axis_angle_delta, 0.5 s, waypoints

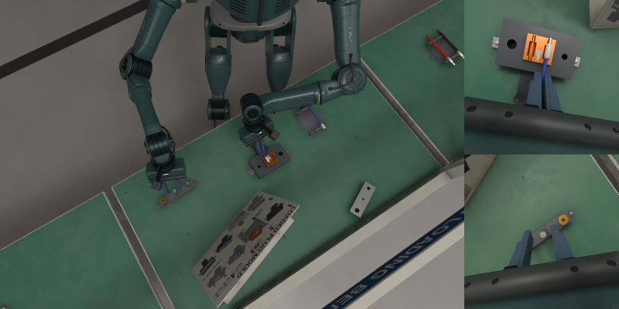R 604 -286 95, 42 5 -90, 11 -99 0, 31. L 460 10 48, 35 20 -91, 50 -87 1, 3. Base. Camera 806 -110 1117, -29 2 -96, 3 100 1

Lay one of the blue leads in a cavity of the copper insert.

left position: 0.0 0.1 -1.1; rotation: 0.00 0.00 -1.00 0.5; gripper: 0.0
base: 0.0 0.0 0.0
